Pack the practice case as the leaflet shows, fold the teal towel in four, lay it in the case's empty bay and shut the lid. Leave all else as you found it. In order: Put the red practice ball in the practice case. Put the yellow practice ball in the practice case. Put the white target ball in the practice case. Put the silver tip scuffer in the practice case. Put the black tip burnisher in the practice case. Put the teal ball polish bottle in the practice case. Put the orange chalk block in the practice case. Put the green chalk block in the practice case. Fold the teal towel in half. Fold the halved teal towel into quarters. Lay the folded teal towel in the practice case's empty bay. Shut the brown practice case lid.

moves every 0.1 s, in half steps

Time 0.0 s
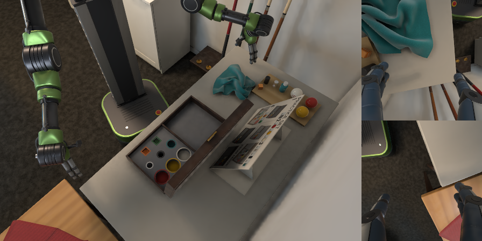C560 R373752345500600500548500412126t500425646i512574647m488574647e368664409 L578752499500600500452500588126t500575645i512426647m488426647e507679514

R498498504t500501500i500499500m500499500 L498498501t500499500i500501500m500501500
R502508506496510498500t500509500i500491500m500491500 L488500493500510500500t500491500i500509500m500509500
R508522512491524494500t500512500i500488500m500488500 L472502480499526498500t500488500i500512500m500512500
R514534517487536492500t500511500i500489500m500489500 L455504470497540499500t500489500i500511500m500511500
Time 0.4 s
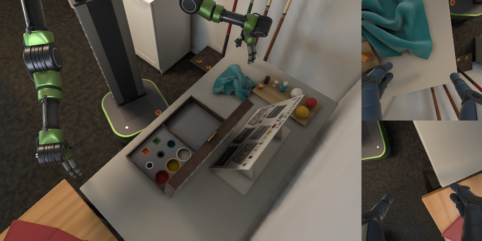C560 R374754346501600498542497409112t500435646i512563647m488563647e367665410 L576752498500600500459500591112t500565646i512436647m488436647e505680514

R516538520484544491500t500510499i500490499m500490499 L445502465496546498500t500489500i500511500m500511500
R517538525483548490500t500511500i500489500m500489500 L439498464499550498500t500489500i500511500m500511500
R516534528485550489500t500511500i500489500m500489500 L436496463499550498500t500489500i500511500m500511500
R516530530488550489500t500512500i500488500m500488500 L435494465500552500500t500489500i500511500m500511500
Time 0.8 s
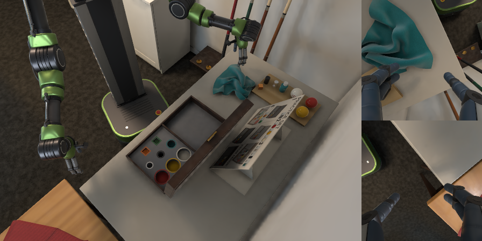C560 R377760349504599488516487402086t500448646i512551647m488551647e365674419 L566752492501600499485501599087t500552646i512449647m488449647e493687514

R515526533490550490500t500511500i500489500m500489500 L433492466500550500500t500494500i500503500m500503500
R515522536493550490500t500511500i500489500m500489500 L432488464500550500500t500492500i500506500m500506500
R514518539493550490500t500511500i500488500m500488500 L429486464500550500500t500497500i500503500m500503500
R515514540494552492500t500512500i500488500m500488500 L426484463500552500500t500496500i500504500m500504500
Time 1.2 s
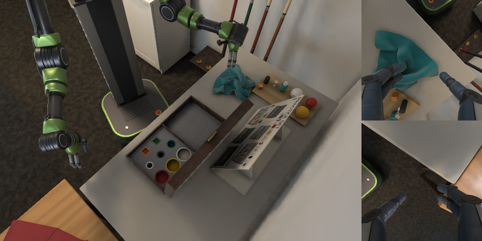C560 R380764354505598482488483402059t500461646i512537647m488537647e363682428 L556751485500600499513501599073t500545646i512455647m488455647e482692516

R514508546494552492500t500501500i500499500m500499500 L425482464501552502500t500493500i500505500m500505500
R514504549497552492500t500510498i500493499m500493499 L425480464501552502500t500482497i500513499m500513499
R514498553498552494500t500505500i500495500m500495500 L423476465501550502500t500496500i500504500m500504500
R513492554499552496500t500510498i500492499m500492499 L421474466498550501500t500506500i500498500m500498500
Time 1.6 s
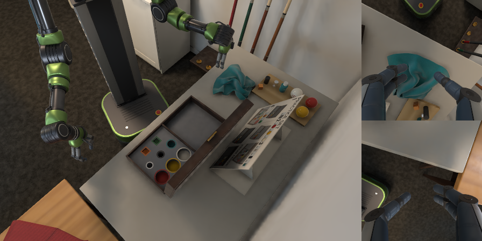C560 R382765362503598479459482410044t500470645i512530647m488530647e361689440 L543747479499600500541501591055t500535645i512462647m488462647e472695519

R512486557499552496500t500519494i500484496m500484496 L420472468500550500500
R512482560499552496500t500499500i500499500m500499500 L419470470501550502500
R511476563502552496500t500494502i500504501m500504501 L419468473503550501500
R512472567504550495500 L420466475501550502500
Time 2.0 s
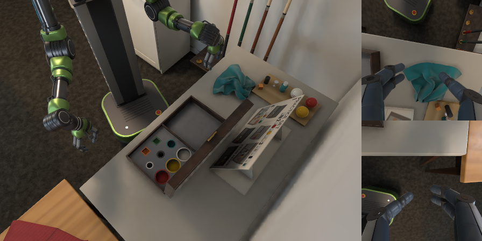C560 R384762371498598480435484426038t500472645i512527646m488527646e360694453 L531742474499600501565500576068t500543645i512458647m488458647e463698523

R511466570505550494500 L418466476501552502500
R511462573507550493500 L419464478500552500500
R509458574508550494500 L418464479500552500500
R510454575510550493500 L419464480500550500500
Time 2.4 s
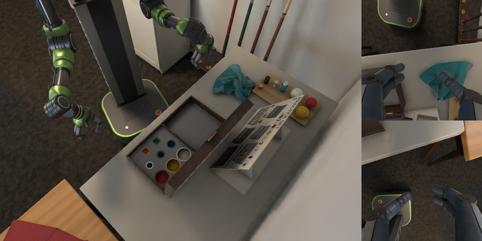C560 R386756382496599484416488446042t500470645i512529646m488529646e358697466 L518737470500600501584499555069t500544645i512458647m488458647e456699529

R511450577512550492500 L419464480501550502500
R511446580510550490500 L420464479500550500500
R511444580510550490500 L422464478498550501500
R509442581512550492500 L422466478498550501500
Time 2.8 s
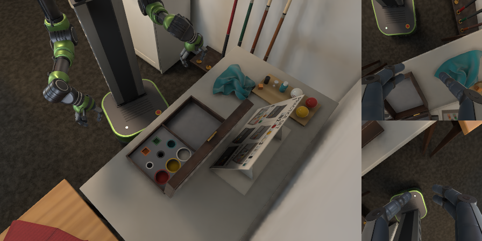C560 R387747395497600491404495471042t500470645i512529646m488529646e356699478 L505731467500600502596499529069t500544645i512458647m488458647e452699535

R509438581513552494500 L423466480497550502500
R509436581511552495500 L423466482498552501500
R508434579509552496500 L424466484498552501500
R505436574507550495500 L425466486498550501500
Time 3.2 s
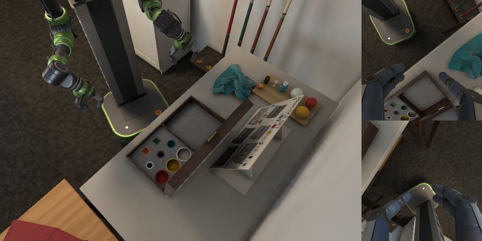C560 R389737408498600497400498500042t500470645i512529646m488529646e354698490 L493726463501600501600499501069t500544645i512458647m488458647e451699540

R506438569507546495500 L427468489498548501500
R503450554505536497500 L444474492498538501500
L466486496
R500486514502510499500 L484494498498510501500
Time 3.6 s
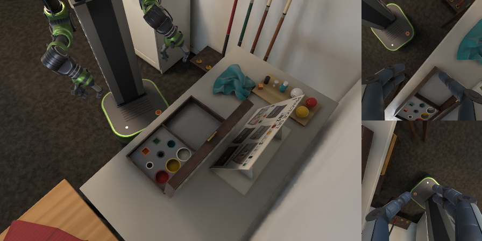C560 R389730416500600500402500519042t500470645i512529646m488529646e351697499 L484722462501600500598499481069t500544645i512458647m488458647e451698543

hold
hold
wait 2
L499498503
R498498504
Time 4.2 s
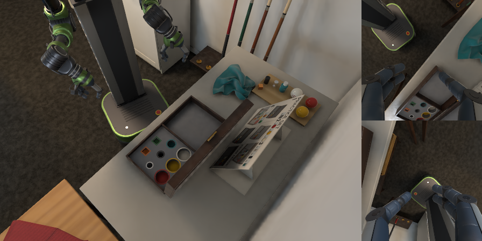C560 R389730416500600500402500519042t500470645i512529646m488529646e351697500 L484722462500600500598500481069t500544645i512458647m488458647e451698544

L498498504
R498498504
hold
L499498503
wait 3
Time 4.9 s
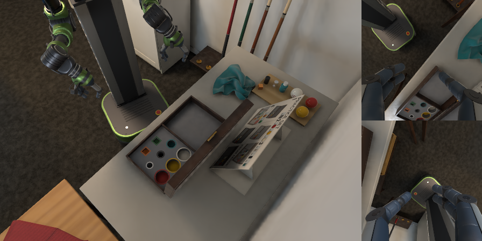C560 R389729416500600500402500519042t500470645i512529646m488529646e351697500 L484722462500600500598500481069t500544645i512458647m488458647e451698544

B505501503
B513503507
B523505512
B531508516
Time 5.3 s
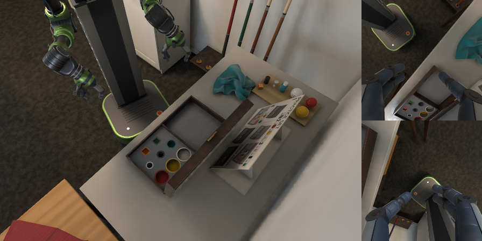C560 R394729413500600499402500518042t500470645i512529646m488529646e355697495 L487721461501600500598499483069t500544645i512458647m488458647e454698541

B539510520
B546512524
B552513528
B557514530
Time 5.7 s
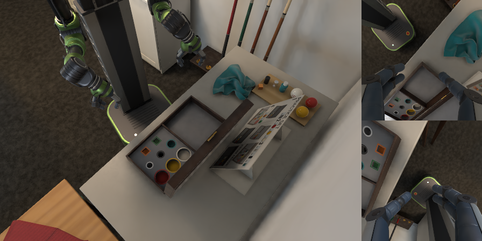C560 R415729399500600500401500511042t500470645i512529646m488529646e370697479 L505722453500600500599500490069t500544645i512458647m488458647e466698531

B560515532
B562516533
B563516533
B562516533
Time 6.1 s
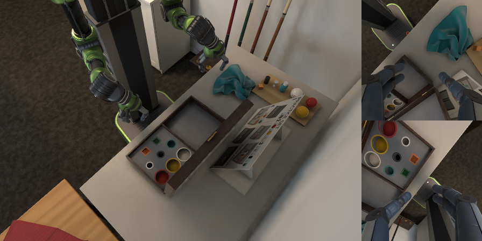C560 R446730382500600500400500501042t500470645i512529646m488529646e393697457 L530722444500600500600500499069t500544645i512458647m488458647e483698519

B560515532
B557514531
B553513528
B547512525
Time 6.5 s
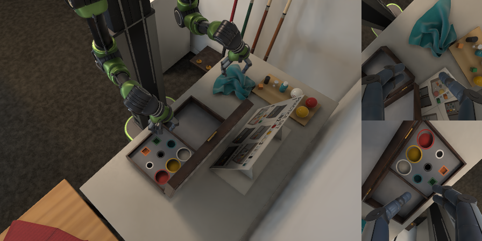C560 R476730369500600500400500492042t500470645i512529646m488529646e416697440 L555722439500600500600500508069t500544645i512458647m488458647e501698509

B540510521
B532508517
B524506513
B515504508
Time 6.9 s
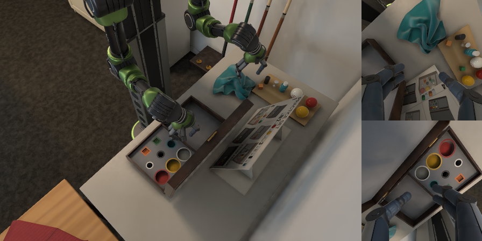C560 R495730363500600500401500487042t500470645i512529646m488529646e431697431 L569722437500600500599500513069t500544645i512458647m488458647e511698504

B507501504
hold
hold
hold
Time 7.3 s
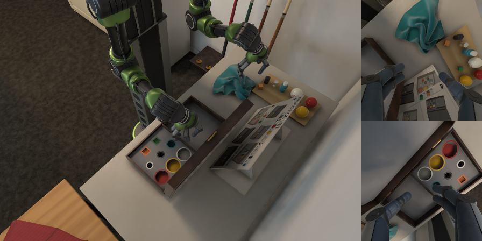C560 R496729362500600500401500486042t500470645i512529646m488529646e432697429 L570722437500600500599500514069t500544645i512458647m488458647e512698503

hold
hold
hold
hold
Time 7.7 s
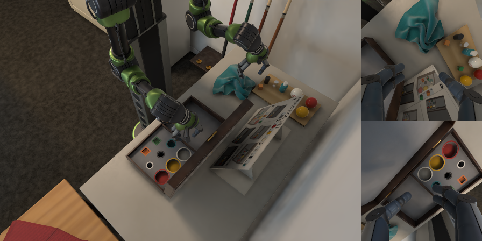C560 R496730362500600500401500486042t500470645i512529646m488529646e433697429 L571722436500600500599500514069t500544645i512458647m488458647e513698503

hold
hold
R499504502 L499504502
R500516500e500518500 L498516501e500516500
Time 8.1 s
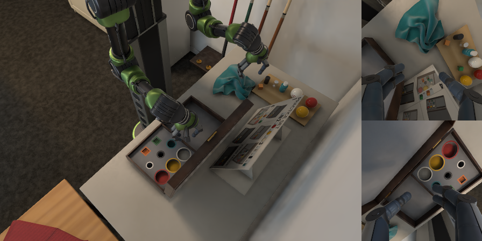C560 R496730362500600500401500486042t500470645i512529646m488529646e433697429 L571722436500600500599500514069t500544645i512458647m488458647e513698503

R500534500e500534500 L501534502e500534500
R498554501e500550500 L498554501e499550502
R499564502e499554502 L499566502e499556502
R499564502e499556502 L498564501e499556502
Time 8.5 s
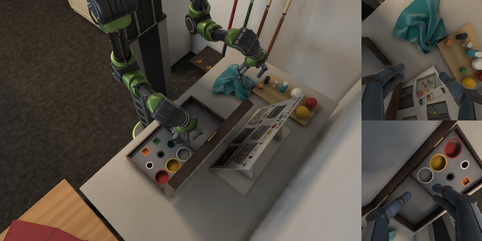C560 R496737362500600500401500486042t500470645i512529646m488529646e433703429 L571729436500600500599500514069t500544645i512458647m488458647e512704503

R499558502e499556502 L499558502e500556500
R498552501e500556500 L499552502e500556500
R498542501e501556498 L499542502e503556495
R498526501e501540498 Le503540495
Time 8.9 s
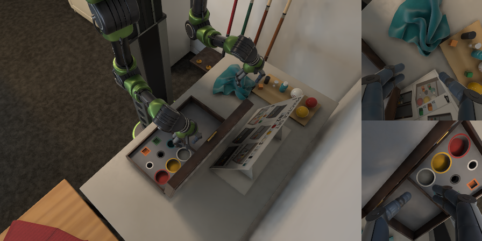C560 R496746362500600500401500486042t500470645i512529646m488529646e432712429 L571738437500600500599500514069t500544645i512458647m488458647e512713504

hold
hold
hold
R499500502
hold
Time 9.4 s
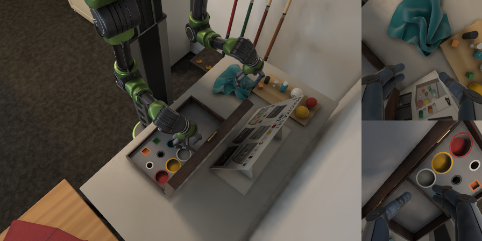C560 R496747362500600500401500486042t500470645i512529646m488529646e433715429 L571740437500600500599500514069t500544645i512458647m488458647e513716503

hold
R472498495506512507500 L522504498500502500500
R445498488511522511500 L548506495500504500500
R419496483517534516500 L575508494500506500500
R408496484519538518500 L591510492500506500500
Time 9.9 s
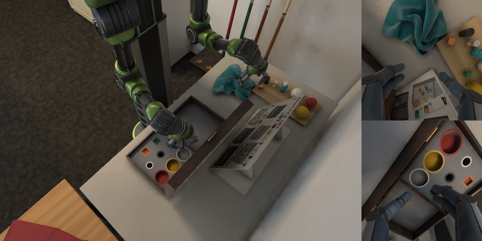C560 R489747361496600505400496496042t500470645i512529646m488529646e434715430 L576741436500600500599500512069t500544645i512458647m488458647e514716500

R403494485521540517500 L601512491500506500500
R397496487521542515500 L605512490499508498500
R392496486518544512500 L609512491499508498500
R386498485515544510500 L609512491499508498500
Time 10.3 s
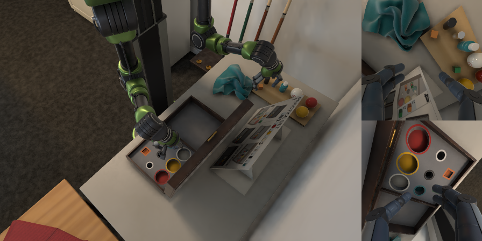C560 R473747358491598518402487518042t500470645i512529646m488529646e438715431 L593743434499600500600501508069t500544645i512458647m488458647e520717491

R384500484510546508500 L609512491499508498500
R384502484507548504500 L609512491499508498500
R386502485503548503500 L611512490499508498500
R389502487501548502500 L611512490499508498500
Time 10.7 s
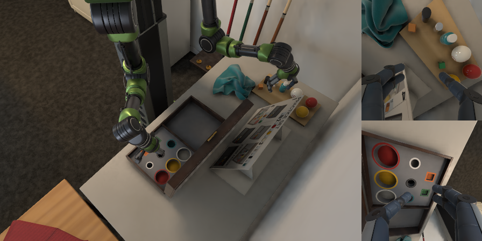C560 R455747356494597525411484542042t500470645i512529646m488529646e444715431 L611745432499600500600501504069t500544645i512458647m488458647e531715484

R393502488496548501500 L609510491499508498500
R397502487492548500500 L609510491499508498500
R399502486488548501500 L609510491499508498500
R399502486484546502500 L609512491499508498500
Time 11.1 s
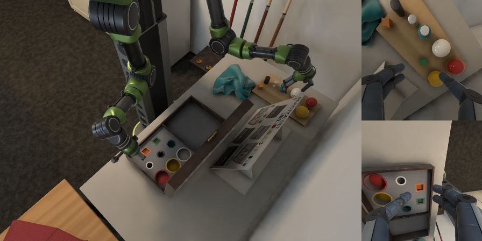C560 R439747353502597523425486564042t500470645i512529646m488529646e449715431 L629747430499600500600501499069t500544645i512458647m488458647e543712478

R399502486483544505500 L609512491499508498500
R397502487479544506500 L608512491499508498500
R397502487477542508500 L601514491498508499500
R399502488478540510500 L591518492498508499500
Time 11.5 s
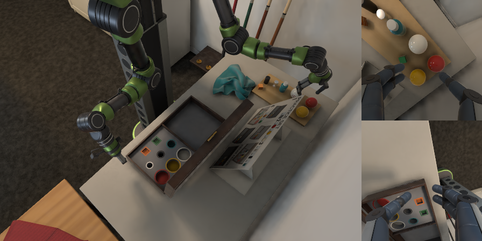C560 R423747351504599512443493582042t500470645i512529646m488529646e453715429 L647750429499600500600501495069t500544645i512458647m488458647e556706472

R407500492480536510500 L571528493
R416500496482532509500 L548536495499504498500
R441498497488522508500 L525530499
R466500499
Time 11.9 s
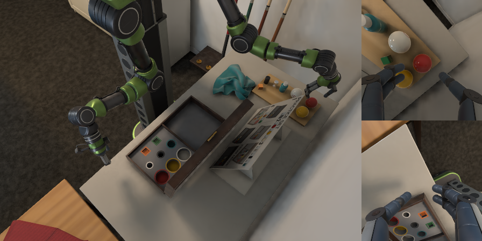C560 R410748349501600501460499591042t500470645i512529646m488529646e456715427 L657755428499600500600501492069t500544645i512458647m488458647e563701470

hold
R494500502
hold
hold
L498518499
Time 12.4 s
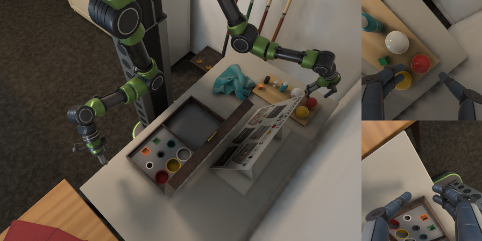C560 R408748349500600500461500592042t500470645i512529646m488529646e456715427 L657755428500600500600500492069t500544645i512458647m488458647e563701470

L496538499
L496552499
L496554501
L496554501
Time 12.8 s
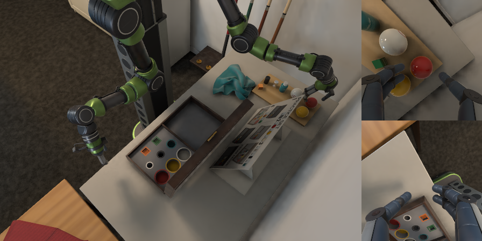C560 R408748349500600500461500592042t500470645i512529646m488529646e456715427 L657762427500600500600500492069t500544645i512458647m488458647e563701470

L496548501
L498534501
hold
hold
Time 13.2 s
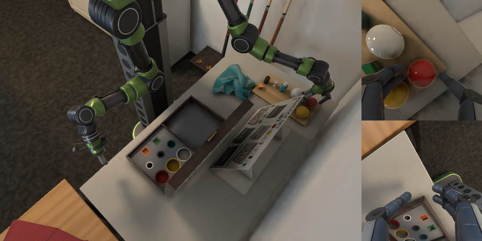C560 R408748349500600500461500592042t500470645i512529646m488529646e456715427 L657769427500600500600500492069t500544645i512458647m488458647e564701470

hold
hold
Lt500492500i500508500m500508500
Lt500488500i500512500m500512500
Lt500492500i500507500m500507500
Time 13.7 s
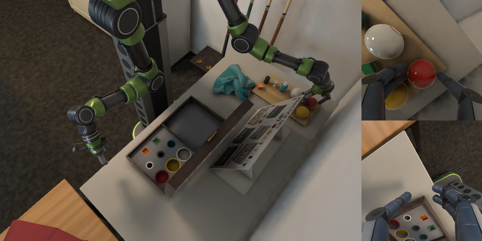C560 R408748349500600500461500592042t500470645i512529646m488529646e456715427 L657769427500600500600500492057t500537646i512464647m488464647e564701470

Lt500496499i500503499m500503499
Lt500492498i500505499m500505499
Lt500487497i500510498m500509498
hold
